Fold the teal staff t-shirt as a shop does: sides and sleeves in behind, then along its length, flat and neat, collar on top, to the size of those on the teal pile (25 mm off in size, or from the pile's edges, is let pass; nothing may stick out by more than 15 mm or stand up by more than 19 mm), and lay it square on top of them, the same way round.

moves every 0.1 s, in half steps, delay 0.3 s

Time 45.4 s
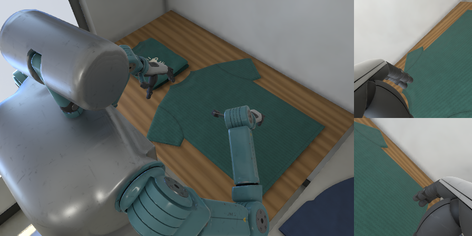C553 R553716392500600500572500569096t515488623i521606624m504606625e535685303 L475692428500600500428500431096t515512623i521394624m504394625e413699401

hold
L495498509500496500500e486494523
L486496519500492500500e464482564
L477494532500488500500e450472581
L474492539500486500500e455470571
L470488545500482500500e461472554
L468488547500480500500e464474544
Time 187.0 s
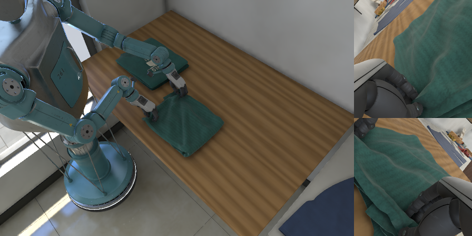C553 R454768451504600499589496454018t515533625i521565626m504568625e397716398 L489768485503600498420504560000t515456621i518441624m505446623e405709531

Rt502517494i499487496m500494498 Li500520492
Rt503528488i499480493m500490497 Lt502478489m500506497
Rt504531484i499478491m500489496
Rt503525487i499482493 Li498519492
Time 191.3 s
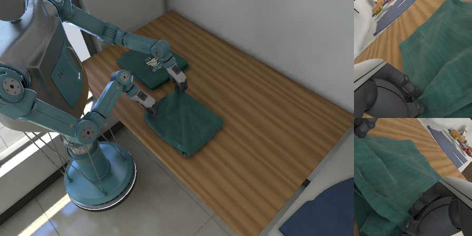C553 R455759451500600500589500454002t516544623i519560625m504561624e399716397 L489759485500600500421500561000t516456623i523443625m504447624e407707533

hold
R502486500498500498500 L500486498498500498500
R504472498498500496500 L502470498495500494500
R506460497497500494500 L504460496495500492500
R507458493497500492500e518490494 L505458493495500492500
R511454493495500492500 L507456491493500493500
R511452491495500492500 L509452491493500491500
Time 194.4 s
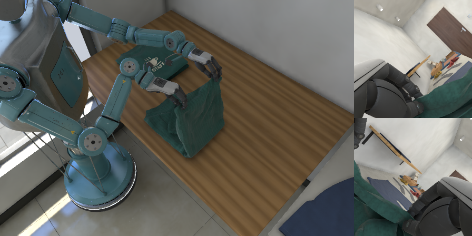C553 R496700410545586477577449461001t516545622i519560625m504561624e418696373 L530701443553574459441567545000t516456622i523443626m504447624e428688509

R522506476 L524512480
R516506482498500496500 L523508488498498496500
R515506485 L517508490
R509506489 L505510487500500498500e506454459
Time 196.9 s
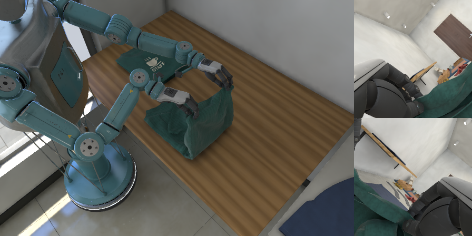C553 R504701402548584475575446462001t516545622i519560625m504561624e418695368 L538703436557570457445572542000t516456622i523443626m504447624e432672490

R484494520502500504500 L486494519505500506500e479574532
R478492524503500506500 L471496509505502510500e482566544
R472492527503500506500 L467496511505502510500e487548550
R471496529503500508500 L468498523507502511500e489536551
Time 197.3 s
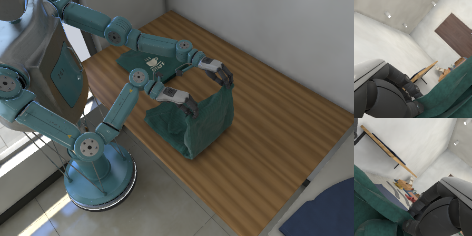C553 R503701404548585476575447461001t516545622i519560625m504561624e418695369 L538703440557571459443571543000t516456622i523443626m504447624e430680493

R469502533505500508500 L469502529507500511500e489532549
R465506536505500508500 L467508533507500513500
R463512536505500510500 L465510536507500513500
R463516536503500510500 L465514536507500513500
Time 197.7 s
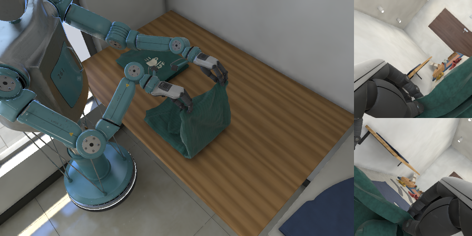C553 R497700409544587477578451460001t516545622i519560625m504561624e419696372 L531702443551577462439564547000t516456622i523443626m504447624e427689503

R465518538505500510500 L467516535509500511500
R467518535505500512500 L469518533509500513500i496522490e490512539
R469520533505500512500 L471520531509500513500e494504543
R471522531505500512500 L472522527509500513500e496502539
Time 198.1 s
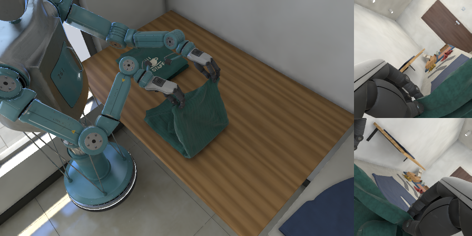C553 R489703417538590480580457459001t516545622i519560625m504561624e418698378 L524705450544583467434556550000t516456622i523443626m504447624e424694511

R472524527505500512500 L474524525509502511500e497500534
R476524524505500510500 L478524522509502511500e497498532
R480524522505500508500 L482524520507500509500e496500524
R484522518505500508500 L485520515505500510500m501508496
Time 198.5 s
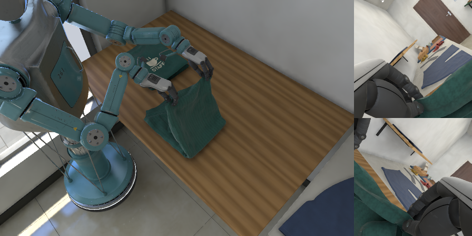C553 R482708424530594485584466457001t516544622i519560625m504561624e417701382 L517710457536589473429545554000t516456622i522443626m504447624e423695519

R487518513503500506500 L489516513505500508500
L493508507
hold
hold
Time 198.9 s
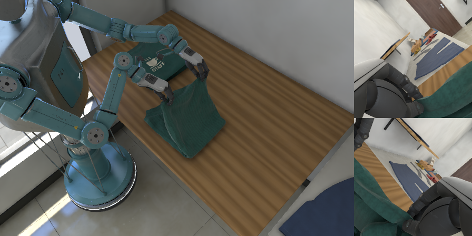C553 R478712428525596487585472456001t516544622i519560625m504561624e415703385 L513715461530593477426538556000t516456622i522443626m505447624e422695523

hold
hold
hold
L502498498
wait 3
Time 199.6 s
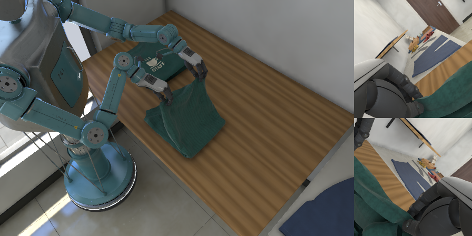C553 R478713429525596487586472456001t516544622i519560625m504561624e415703385 L513715461530593477426537556000t516456622i522443626m505447624e422696523

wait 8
R493508509502500502500 L493506509502500502500
R485514515 L485512515502500504500
R480520522500500504500 L480520522503500506500
R478524524500500504500 L476522524505500506500
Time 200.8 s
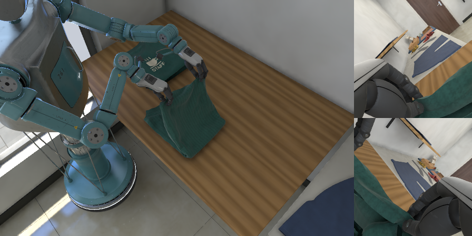C553 R477713429524596488586473456001t516544622i519560625m504561624e415703386 L513715461530593478426537556000t516456622i522443626m505447624e421696523

R476530526502500504500e491510513 L474526527505500506500
R474532527502500504500 L473530529505500508500
R473536529503500506500 L473536529507500509500
R473540531503500506500 L473536531507500507500
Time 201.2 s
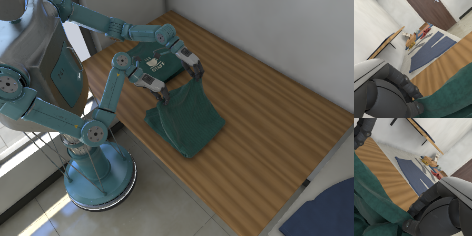C553 R473718434522597489586475456001t516544622i519560625m504561624e413705388 L508720466526594480425533557000t516456622i522443626m505447624e418698527

R473544531503500506500 L471540531507500509500
R473544529505500506500 L473542529507500509500
R474544527505500506500 L474546527507500509500
R478546526505500508500 L476546524507500509500
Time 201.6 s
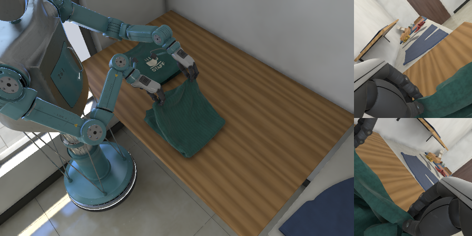C553 R466728441518598491587480455001t516544622i519560625m504561624e409709392 L501729474520597485423524558000t516456623i522443626m505447624e414701532

R480546524503500508500 L480546522507500509500
R482546520503500508500 L482544520507500509500
R486540517505500506500 L483542516507500509500
R487538513505500506500t503526487e490506505 L487538513507500507500
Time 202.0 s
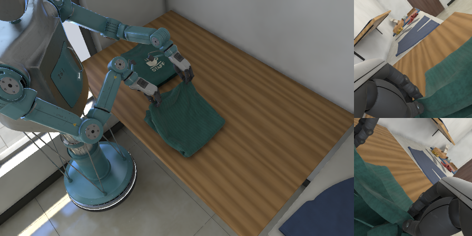C553 R462736445513599493588485455001t516544623i519560625m504561624e405712396 L497737478514598489421518559000t516456623i522443626m505447624e411703535

R489534511503500506500 L491534511505500508500
R491528507503500506500 L493528509505500506500
R494516505i501479491 L496516504
L498506500
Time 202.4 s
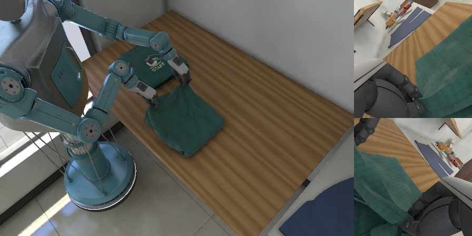C553 R459745449509600495589490455001t516544623i519560625m504561624e402713397 L494746482508600494421510560000t516456623i522443626m505447624e409704536

Rt503526486
Ri495481492m500491497
Li497522490
hold
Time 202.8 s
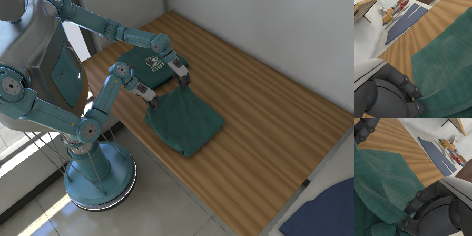C553 R458746449508600496589491454002t518544623i527558625m505562624e401714397 L493747482507600495421509560000t516456623i522443626m505447624e409704535

Rt502527486i495481492
hold
Ri496480491
hold
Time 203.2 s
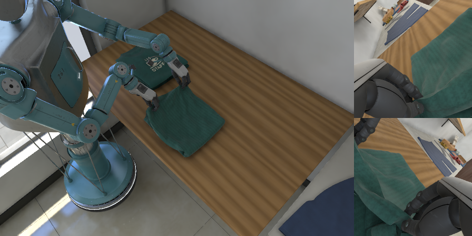C553 R458746449508600496589491454001t517544623i524559625m504561624e401714397 L493747482507600495421509560000t516456623i523443626m505447624e409704535

hold
hold
hold
hold
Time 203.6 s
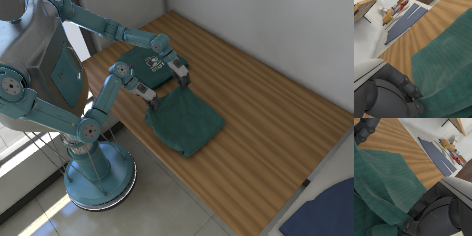C553 R459746449508600496589491454001t514544623i517559625m504560624e401714397 L493747482507600495421509560000t516456623i523443626m505447624e409704535

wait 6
R507488493498500498500 L507486493498502500500
R515474485497502494500 L513472487498502498500
R520462476497504492500 L520458478495504494500
R521456472495504492500 L524450474495504494500
